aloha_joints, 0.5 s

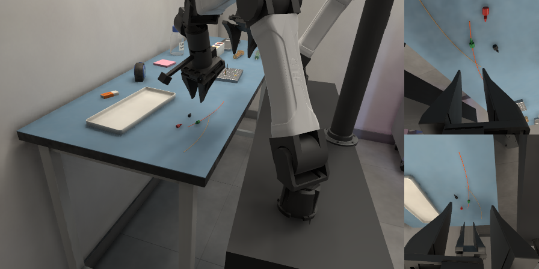R joints 0 -24 123 69 67 -64, 254 -267 177, 19 40 -90, -92 39 -2, 54. L joints 49 32 82 53 72 -64, 342 -43 96, -9 -36 -93, 91 -40 7, 30. Camera 130 760 442, 20 -85 -49, -97 -25 4
[0.850, 0.550, 1.431, 0.931, 1.261, -1.114, 0.40, 0.007, -0.427, 2.152, 1.209, 1.163, -1.121, 0.72]

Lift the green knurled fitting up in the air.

[0.887, 0.625, 1.549, 0.741, 1.273, -1.063, 0.40, 0.007, -0.427, 2.152, 1.209, 1.163, -1.122, 0.72]
